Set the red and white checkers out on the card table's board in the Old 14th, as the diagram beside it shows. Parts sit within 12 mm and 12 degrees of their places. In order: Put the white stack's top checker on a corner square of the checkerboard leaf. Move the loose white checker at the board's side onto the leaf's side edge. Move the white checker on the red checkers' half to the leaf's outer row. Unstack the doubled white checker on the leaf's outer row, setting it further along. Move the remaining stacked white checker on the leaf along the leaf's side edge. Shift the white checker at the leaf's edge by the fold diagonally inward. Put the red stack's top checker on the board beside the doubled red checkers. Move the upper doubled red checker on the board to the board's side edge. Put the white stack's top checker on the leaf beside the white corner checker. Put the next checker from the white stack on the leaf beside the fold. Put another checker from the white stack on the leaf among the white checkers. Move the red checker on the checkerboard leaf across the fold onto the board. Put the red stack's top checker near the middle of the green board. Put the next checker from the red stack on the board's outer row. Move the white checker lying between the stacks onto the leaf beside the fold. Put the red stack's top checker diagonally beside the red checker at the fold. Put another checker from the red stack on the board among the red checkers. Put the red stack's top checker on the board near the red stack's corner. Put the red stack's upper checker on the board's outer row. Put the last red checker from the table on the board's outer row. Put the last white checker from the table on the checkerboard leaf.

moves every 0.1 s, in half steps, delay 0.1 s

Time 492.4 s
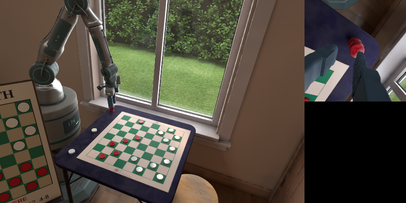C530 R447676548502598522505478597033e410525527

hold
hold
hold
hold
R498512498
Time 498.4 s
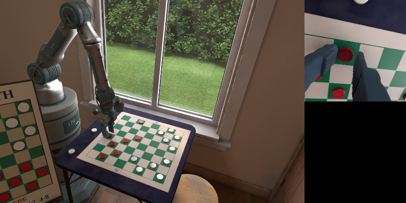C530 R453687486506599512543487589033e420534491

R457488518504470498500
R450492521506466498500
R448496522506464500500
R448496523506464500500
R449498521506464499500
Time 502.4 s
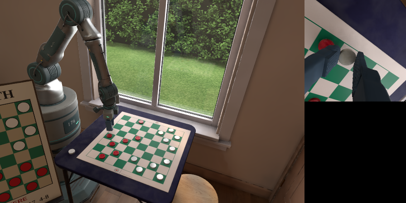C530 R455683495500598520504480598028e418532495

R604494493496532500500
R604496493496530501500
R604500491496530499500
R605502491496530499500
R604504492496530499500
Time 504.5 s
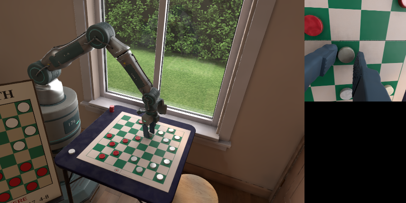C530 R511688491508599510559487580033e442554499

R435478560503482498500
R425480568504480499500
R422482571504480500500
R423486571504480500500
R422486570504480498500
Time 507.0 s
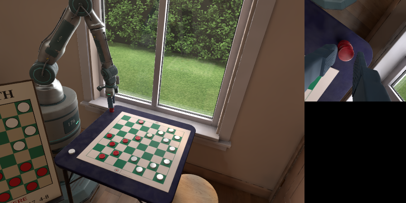C530 R445681552501597523502477597033e414527530

R498514500
hold
R498500498
hold
R498498500500500500492
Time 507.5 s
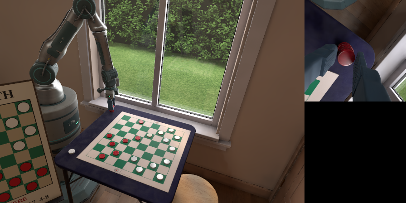C530 R445684552501597523502477597033e417530531

R498498500
hold
hold
R498486498500500500490
R498466498500500500490
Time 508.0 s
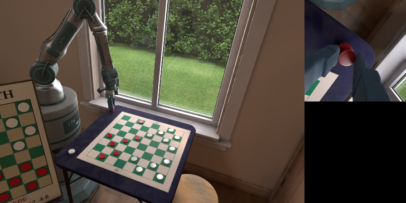C530 R445684552500597523502477597029e417530531

R496462498500500500490
R496478498
hold
R500498500
hold
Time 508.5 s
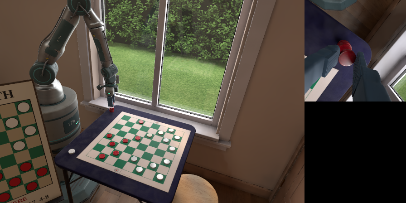C530 R445678552500597523502477597029e412526529

hold
R511494484500506500500
R527492465498512500500
R543494446496518500500
R553500433496520500500
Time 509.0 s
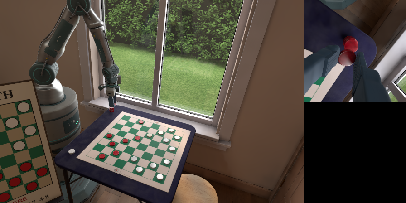C530 R449677548501597522508478597029e412526527

R560504427496524498500
R561506424494524499500
R558508423494524499500
R559510424494524501500
R559512424494526502500
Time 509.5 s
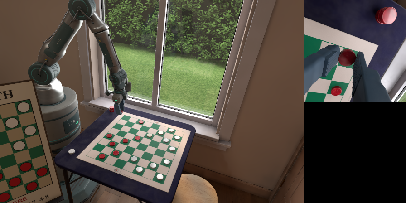C530 R465679528505598518528481594029e419529518

R559514425494526500500
R559518425494524500500
R559520427494524501500
R555522432496524500500
R548524439496522500500
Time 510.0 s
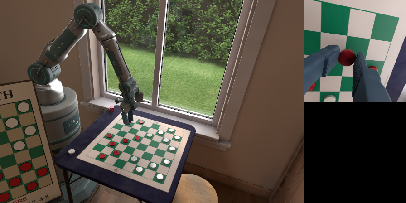C530 R481684508507599513549486586029e427537508

R534528453496516500500
R522528471497512499500
R509520489
R500510497499502498510
R498502501500500500504
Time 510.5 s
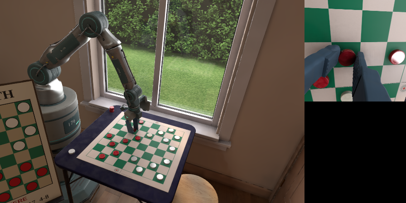C530 R488691500507599510559487580029e434544502

hold
hold
hold
hold
R498480501
R496464505500498500500
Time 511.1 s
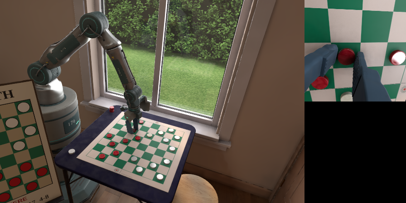C530 R487691500507599510559487580033e435545502

R479462526502490499500
R460472550502480499500
R444478567503474498500
R437482576503472498500
R432484579505470497500
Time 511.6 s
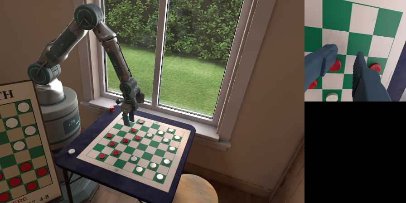C530 R479684511507599513546485587033e428537507

R433486579506470499500
R432488578506470499500
R431490578506470500500
R433490578506470500500
R433490577506470500500
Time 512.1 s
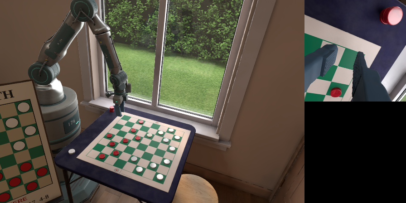C530 R462681532504598518521481596033e420531518

R432492577506470501500
R434496575506470501500
R446500561506474499500
R460504546504482500500
R478502524504490500500
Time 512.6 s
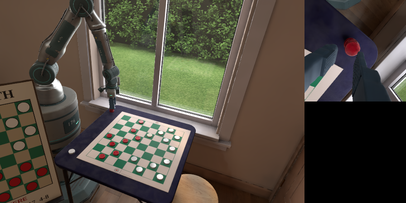C530 R446681550500598522496478597033e415528528

R490500508
hold
hold
hold
hold
R496510498
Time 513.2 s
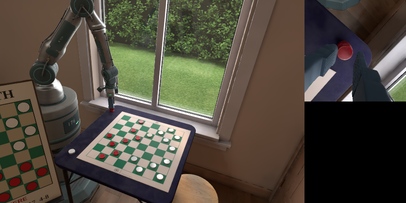C530 R445681552499597523493477597033e415528530

R496524498
R496524498
R498516498
hold
hold
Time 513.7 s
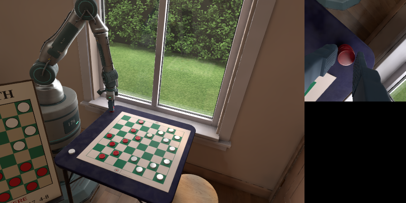C530 R444686552498597523493477597033e419531531

hold
R498498500500500500492
hold
hold
hold
hold
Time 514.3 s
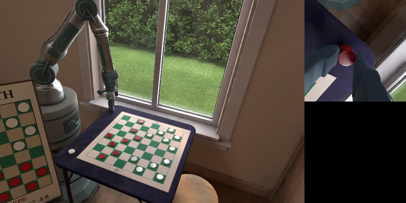C530 R444686552498597523493477597029e420531531

R496498498500500500495
R496486498500500500490
R498466500
R498462500
R498478500
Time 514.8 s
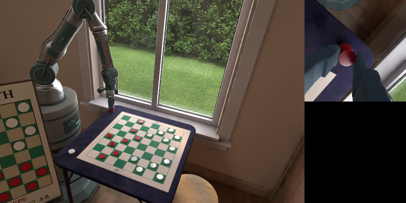C530 R444682552499597523494477597029e417529530

R498494498
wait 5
R498498498
hold
hold
hold
R507492478498508500500
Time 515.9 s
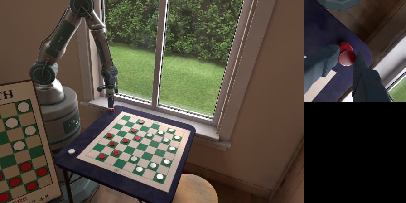C530 R444681552498597523494477597029e414528530

R518488453498516500500
R532492427496524500500
R539498412494528500500
R543504404494532500500
R544506399494534501500
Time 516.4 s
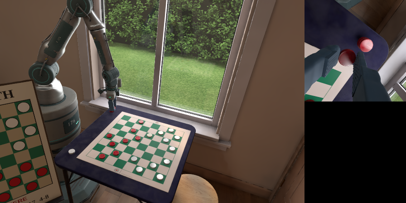C530 R450679538501598521509479597029e415527522

R544510397492534501500
R544512399492532500500
R544514401492532500500
R541518402494532502500
R540522405494532502500
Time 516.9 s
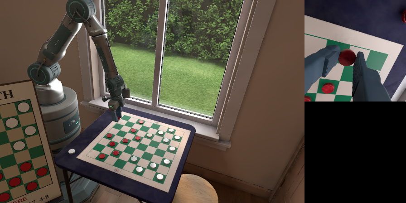C530 R462682512506599516537483591029e420531508

R537526413494530501500
R526528437494524501500
R516530461496516500500
R507522483497508500500
R504512495497502500510
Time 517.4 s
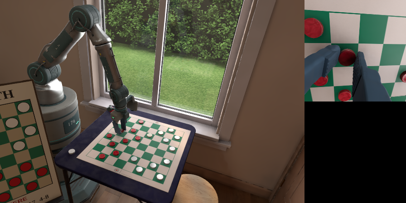C530 R470690493507599511558487581029e427539497

R498504501499500498504
hold
R498498501
hold
hold
hold
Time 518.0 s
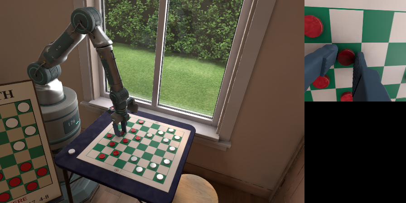C530 R471691492508599510559487580033e428540497

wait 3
R498498501
hold
hold
R500480503
R498464507500498500500
R487462530500490500500
R473472555502480499500
R464482577503470498500
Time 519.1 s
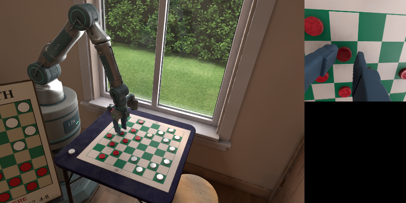C530 R470686495507599510556487582033e425536499

R458486586506466498500
R457488591506466499500
R457488590506466499500
R457490589506466498500
R456492589506466498500
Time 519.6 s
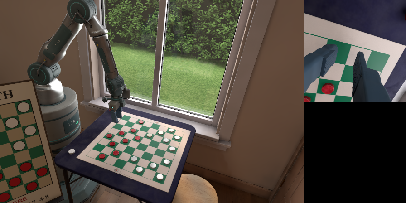C530 R460683517505599515531484594033e420531511

R456492591506466500500
R457494589506466501500
R456496587508466501500
R457498584508468501500
R465502571506472500500
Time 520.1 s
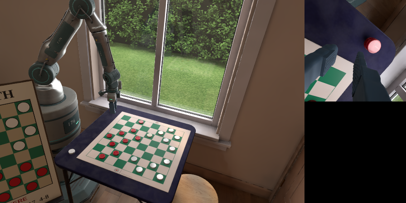C530 R449682540500598520500480598033e417529523

R474506553504480500500
R486504527504490500500
R493500509
hold
R498498498
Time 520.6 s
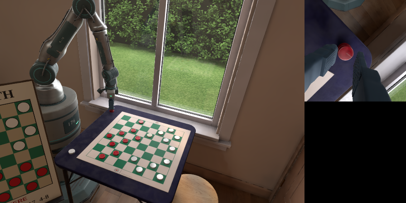C530 R444683552497597523486477596033e417529530

R498500498
R498512500
R496522501
R498522500500498500500
R498514500
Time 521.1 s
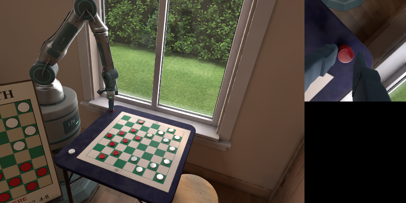C530 R443686552496597523486477596033e419531531

R498506500
hold
hold
hold
R498498498500500500492
hold
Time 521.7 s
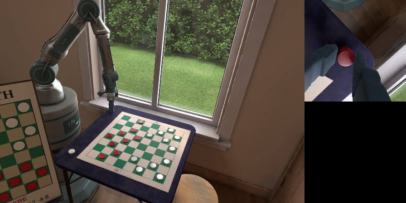C530 R443688552496597523485477596033e422533532

hold
R498498500
R498486500500500500490
R498466500500500500490
R498462500500500500490
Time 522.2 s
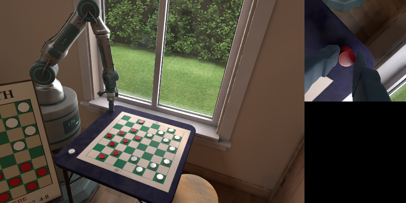C530 R444687552496597523485477596029e421532531

R496478497
hold
R498498500
hold
hold
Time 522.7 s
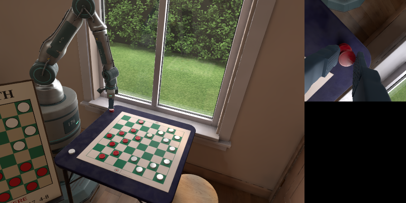C530 R443683552496597523485477596029e417529530

R512494486500508498500
R526488471498518498500
R543490457496528500500
R554494448494534500500
R561500439494536500500
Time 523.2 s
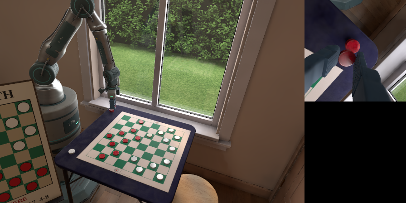C530 R449681547499598522496478597029e417529527

R563502437494536500500
R562506439494536501500
R561506441494536499500
R559510438494536499500
R558514440494536500500
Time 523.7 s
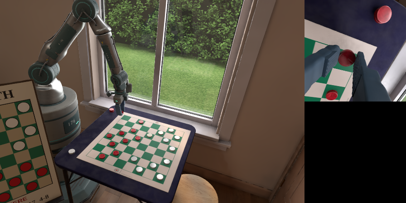C530 R465682531504598517528482594029e422532519

R557520441494536502500
R549522449494532501500
R534526463494526501500
R520526478496518500500
R508518490497510499500
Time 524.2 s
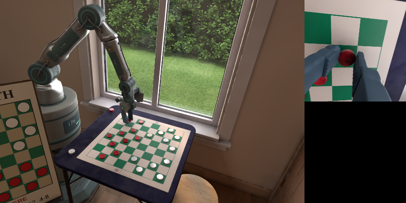C530 R479688517507599511555487582029e430539513

R502510496499504498510
R498504501502500499504
R498500501
R497498500500500500500
hold
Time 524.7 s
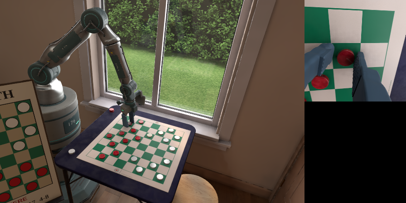C530 R480692516507599510559487580036e433542512

hold
hold
hold
R500480500
R498464504500498500500
R483462518502488499500
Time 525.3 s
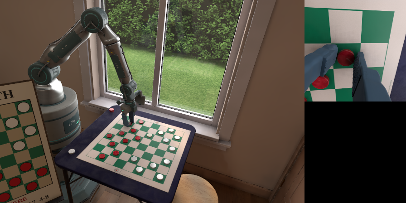C530 R480691516507599510559488580033e432541513

R465474533503476498500
R452482546503468498500
R445488551503464498500
R443490554505462497500
R442492555506462499500
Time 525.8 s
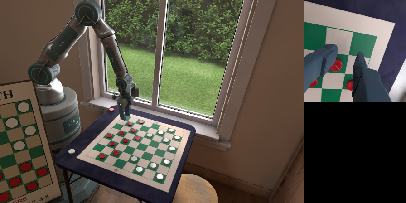C530 R472684525506599513540485590033e425534517

R441494554506462500500
R441496553506462500500
R440496553506462501500
R441496552506464501500
R440498551506464499500
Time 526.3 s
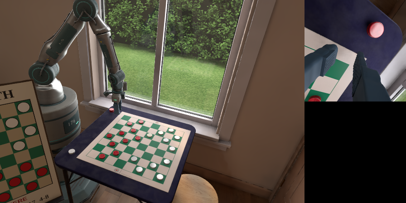C530 R457683540502598519507481598033e420531524

R443502549506464500500
R452506540506468500500
R467508529504476502500
R481504515
R493500505502496500500
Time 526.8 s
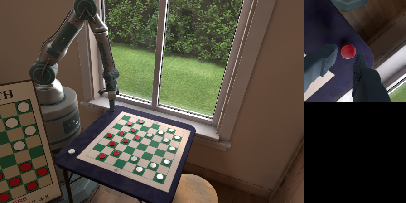C530 R444685551495597522478478595033e419531531

hold
hold
R498512498
R498524498
R498524498
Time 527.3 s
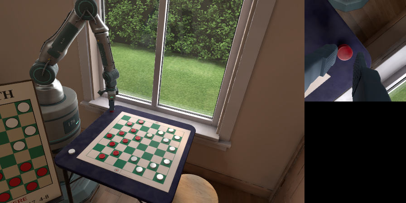C530 R443686552495597523477477594033e420532531

R498514500
R498506500
hold
hold
R498498500500500500492
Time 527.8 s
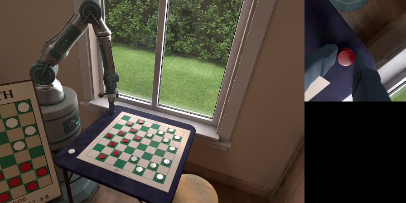C530 R443690552494597523477477594033e424535532

hold
hold
hold
hold
hold
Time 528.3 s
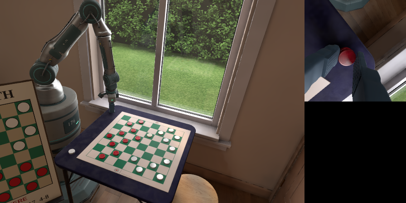C530 R443690552494597523477477594029e424535532

R498494500500500500490
R498476500500500500490
R496460499500500500490
R497468497
R498486498
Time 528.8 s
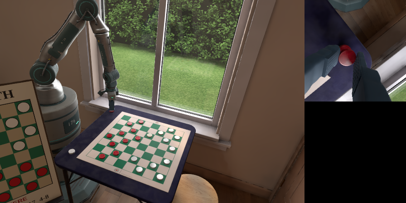C530 R443685552494597522477477594029e420532531

hold
hold
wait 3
R497498497
hold
hold
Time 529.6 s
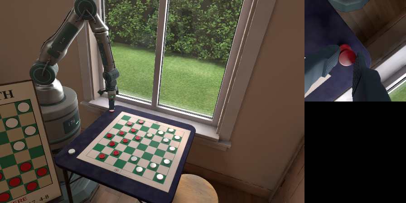C530 R443685552494597522477477594029e419531531

hold
R505492485498508500500
R513486468498516500500
R523486448496524499500
R529492436496528499500
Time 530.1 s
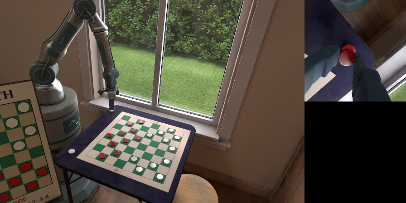C530 R445683549495597522482478596029e418530529

R533496429494532499500
R533500426494532500500
R530502426492532498500
R530506426492532498500
R532508426494532501500
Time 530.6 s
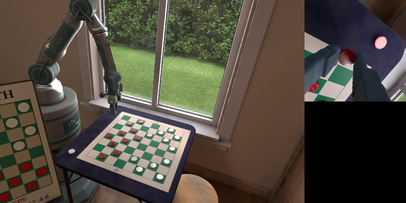C530 R453683531501598519509481598029e419530518

R532510428494532501500
R531516431494532501500
R526522440494528500500
R519524457494522500500
R509524475496516500500
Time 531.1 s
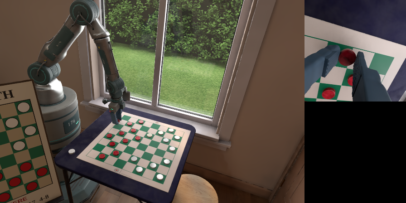C530 R462687512505599513537486592029e424534508

R504518489497510499500
R501512497500504500510
R500504500500500500504
hold
hold
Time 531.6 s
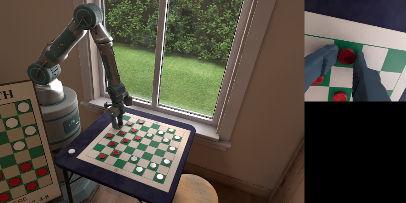C530 R463692509505599511544487589038e428537507

hold
hold
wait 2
R498480501
R496464506500498500500
R486464525502488499500
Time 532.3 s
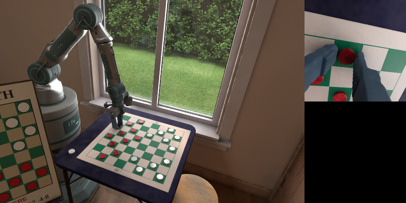C530 R463690509505599511544488589033e427537507

R477476547504478498500
R469486565505470497500
R463490574506466498500
R463494576506464498500
R461496577506464500500
